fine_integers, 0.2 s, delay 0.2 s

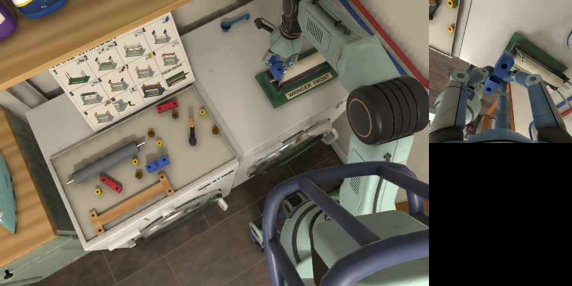R 484 -103 245, 1 7 -100, -5 -100 -7, 14, tips 0 -22 146, 6 9 142, -8 9 143. Base. Camera 127 325 1125, 25 -15 -96, -51 -86 0
48378,-10349,24483,-30696,832,-198,1370,0,-2186,14606,640,862,14218,-813,876,14290,0,0,0

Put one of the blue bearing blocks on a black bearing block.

49074,-13260,24286,-30578,832,-145,0,0,-471,13803,240,-339,13718,-99,-506,13582,-3,23,0
